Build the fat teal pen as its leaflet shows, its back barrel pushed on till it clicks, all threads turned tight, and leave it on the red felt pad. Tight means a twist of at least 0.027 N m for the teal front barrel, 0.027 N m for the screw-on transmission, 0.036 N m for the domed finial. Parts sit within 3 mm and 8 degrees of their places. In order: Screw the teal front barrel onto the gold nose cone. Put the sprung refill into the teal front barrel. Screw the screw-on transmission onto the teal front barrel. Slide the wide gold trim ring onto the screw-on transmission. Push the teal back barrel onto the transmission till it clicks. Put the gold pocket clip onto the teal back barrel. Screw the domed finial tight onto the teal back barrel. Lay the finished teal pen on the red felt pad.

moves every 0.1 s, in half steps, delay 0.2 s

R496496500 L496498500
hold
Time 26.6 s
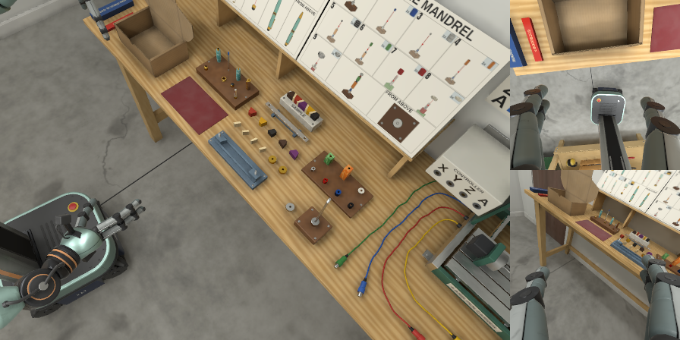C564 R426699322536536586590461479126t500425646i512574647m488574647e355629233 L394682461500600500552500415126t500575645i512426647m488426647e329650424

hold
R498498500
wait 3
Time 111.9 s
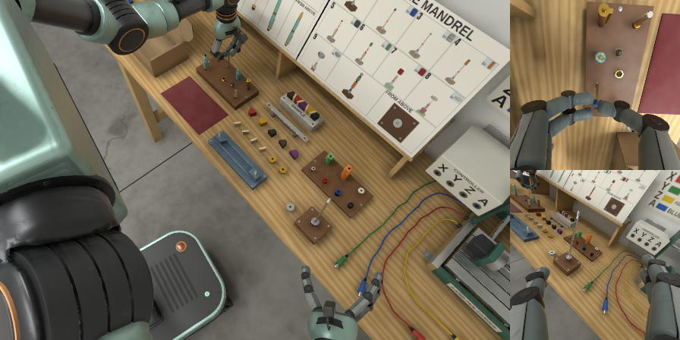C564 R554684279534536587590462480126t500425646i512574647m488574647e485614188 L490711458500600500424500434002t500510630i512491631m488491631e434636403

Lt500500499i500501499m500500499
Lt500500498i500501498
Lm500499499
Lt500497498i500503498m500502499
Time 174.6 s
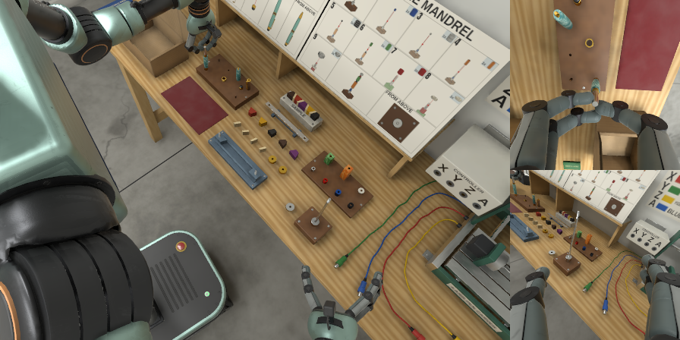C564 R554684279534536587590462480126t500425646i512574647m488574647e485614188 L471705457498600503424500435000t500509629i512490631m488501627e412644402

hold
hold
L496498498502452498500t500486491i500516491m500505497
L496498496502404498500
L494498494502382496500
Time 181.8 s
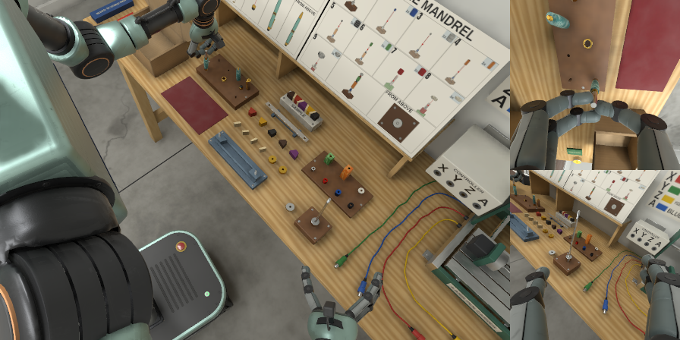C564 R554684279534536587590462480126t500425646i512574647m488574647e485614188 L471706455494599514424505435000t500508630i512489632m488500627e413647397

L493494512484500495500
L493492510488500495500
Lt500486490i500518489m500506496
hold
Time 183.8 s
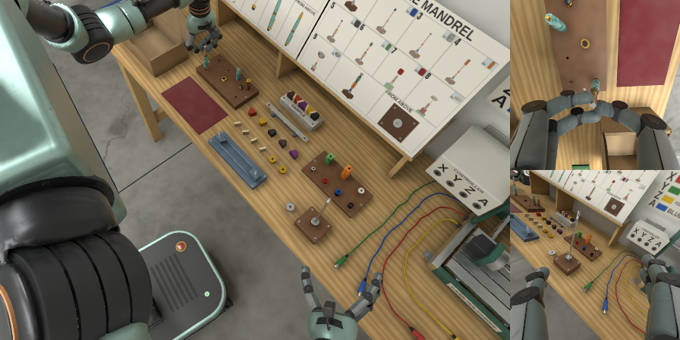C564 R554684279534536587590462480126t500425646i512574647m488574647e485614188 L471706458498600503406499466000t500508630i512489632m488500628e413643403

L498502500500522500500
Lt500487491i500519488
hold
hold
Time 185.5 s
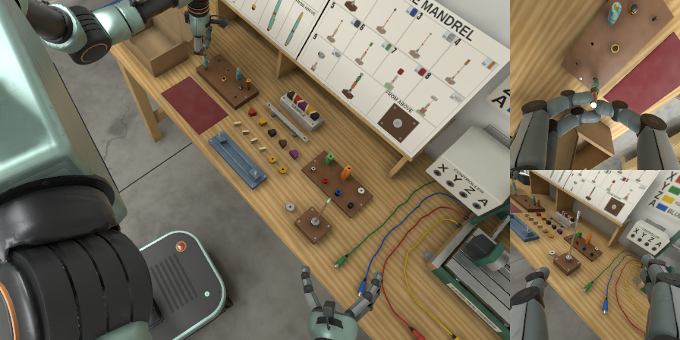C564 R554684279534536587590462480126t500425646i512574647m488574647e485614188 L470705456497600503496503400000t500508630i512489632m488501628e411644402

L498502504498574502500
L498502504498592504500
L500500504498596504500
L502500504498596504500
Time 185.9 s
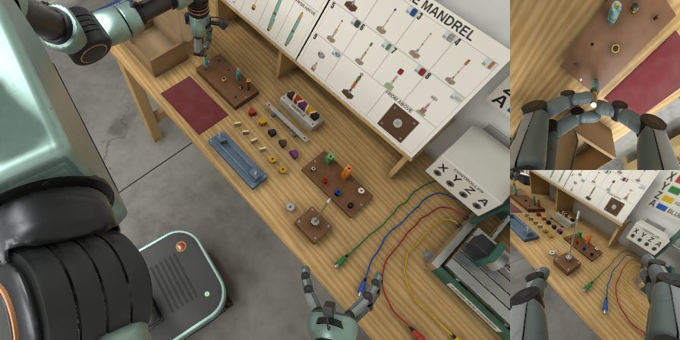C564 R554684279534536587590462480126t500425646i512574647m488574647e485614188 L470706457498600503457502410000t500508630i512489632m488501628e412644402

L502500504498596504500
L502502502498596502500
L502502502498590502500
L500500502498556502500
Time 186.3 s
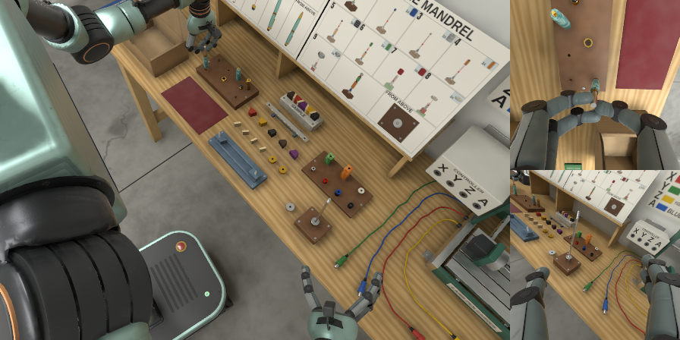C564 R554684279534536587590462480126t500425646i512574647m488574647e485614188 L471706457497600503413499451000t500508630i512489632m488501628e413644402

hold
hold
L498500500500500500500
Lt500487492i500519487
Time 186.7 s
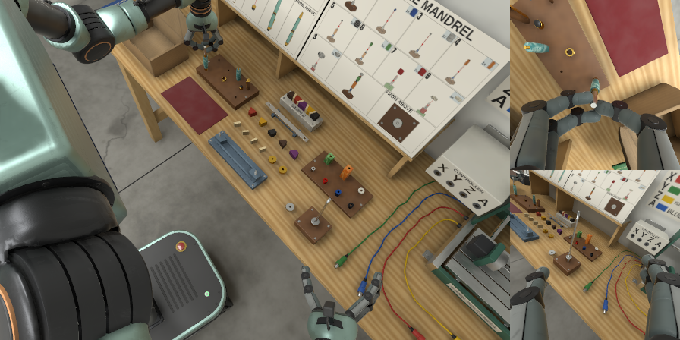C564 R554684279534536587590462480126t500425646i512574647m488574647e485614188 L471706458498600503402498483000t500508630i512489632m488501628e414643403

L496496498
L498490498
L498490500
hold
hold
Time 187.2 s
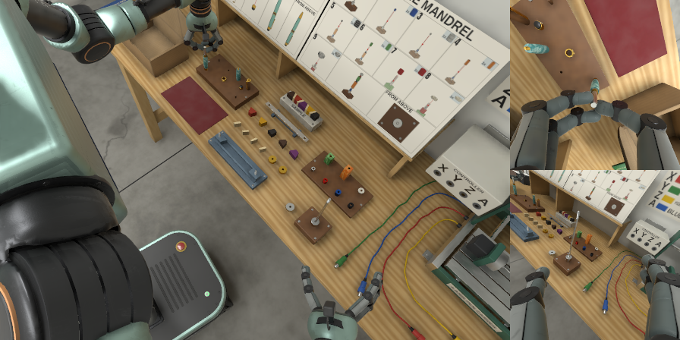C564 R554684279534536587590462480126t500425646i512574647m488574647e485614188 L471705457498600503402498483000t500508630i512489632m488500628e413643403

hold
L496498500502462498500
L494498500502422498500
L492498497502404498500
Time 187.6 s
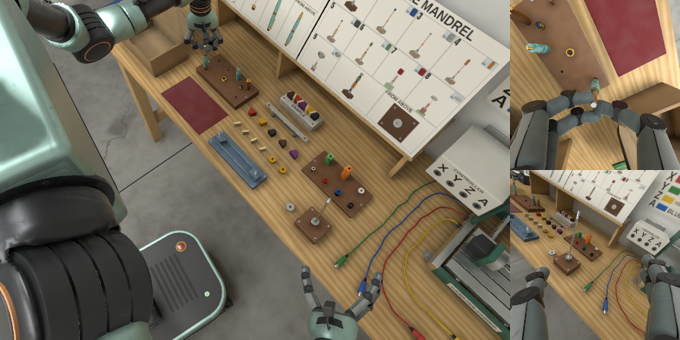C564 R554684279534536587590462480126t500425646i512574647m488574647e485614188 L471705458498600503404498474000t500508630i512489632m488500628e413643403

L494498496502404496500
L494498496502404496500
L496498496502404496500
L496498494502404496500
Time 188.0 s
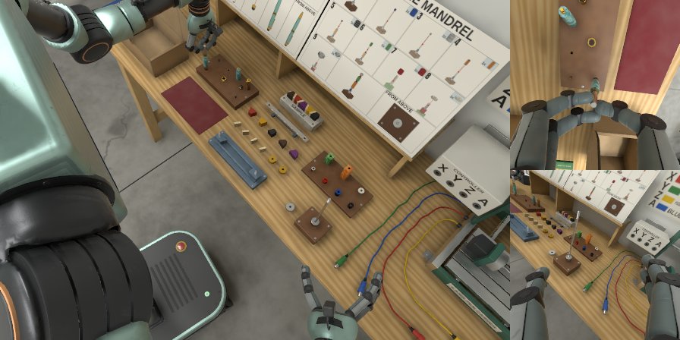C564 R554684279534536587590462480126t500425646i512574647m488574647e485614188 L470705457498600503443501418000t500508630i512489632m488500628e412644403

L496500494502410498500
L496504496502444498500
L498508498500484500500
L498506502500534500500
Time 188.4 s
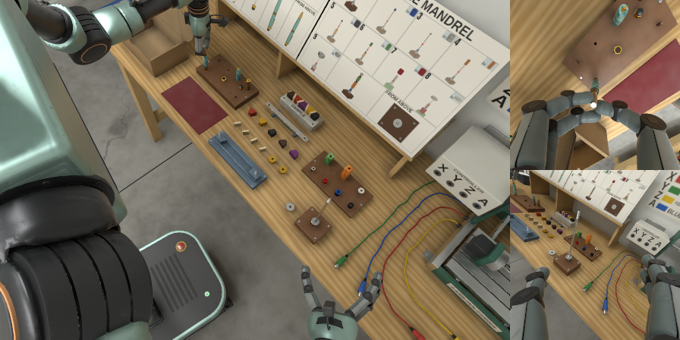C564 R554684279534536587590462480126t500425646i512574647m488574647e485614188 L470705456498600503499503400000t500508630i512489632m488500628e411644402

L498502504498574502500
L498502504498592504500
L500500504498596504500t500488493i500520486
L502500504498598502500
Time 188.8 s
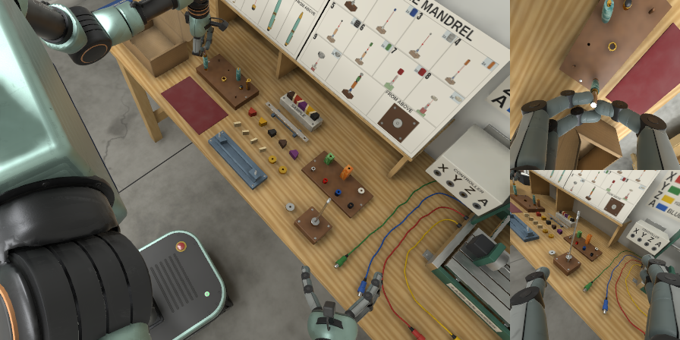C564 R554684279534536587590462480126t500425646i512574647m488574647e485614188 L470706457497600503458502409000t500508630i512489632m488500628e412644402

L502500504498596502500
L502502504498594504500
L502502502498590504500
L500502500498558502500
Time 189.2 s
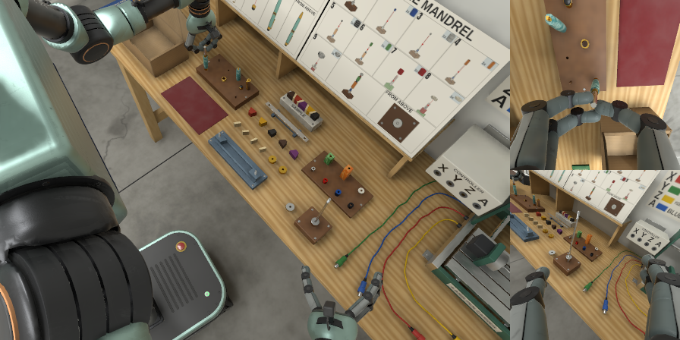C564 R554684279534536587590462480126t500425646i512574647m488574647e485614188 L471706458498600503410499457000t500508630i512489632m488501628e413644403

L498502500500522500500
L498502500500504500500
hold
hold
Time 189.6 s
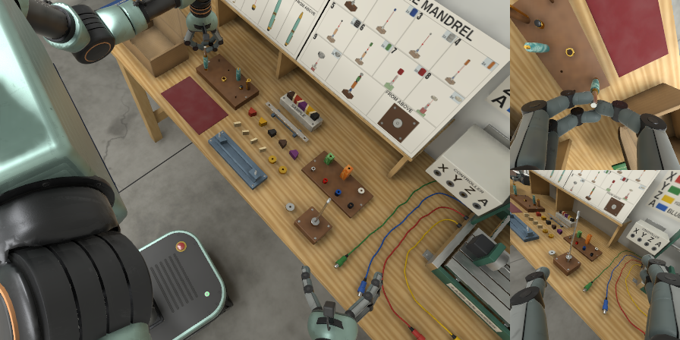C564 R554684279534536587590462480126t500425646i512574647m488574647e485614188 L471706458498600503402498482000t500508630i512489632m488501628e413643403

L498496500
L498490500500492500500
L496490500500460498500
L494494498502426498500
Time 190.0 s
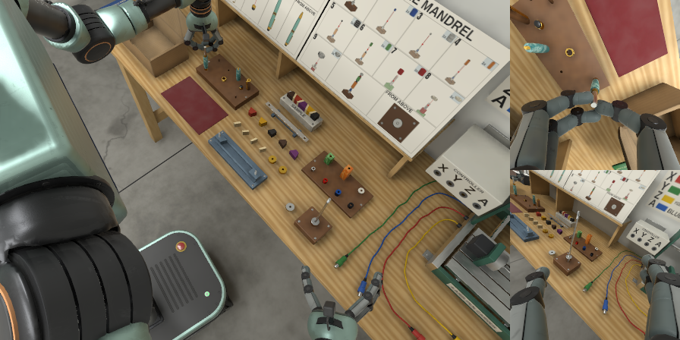C564 R554684279534536587590462480126t500425646i512574647m488574647e485614188 L471705458497600503402498481000t500508630i512490632m488501628e414643403

L492498495502408498500
L492498495502404496500
L494498496504404496500
L496498496504404496500
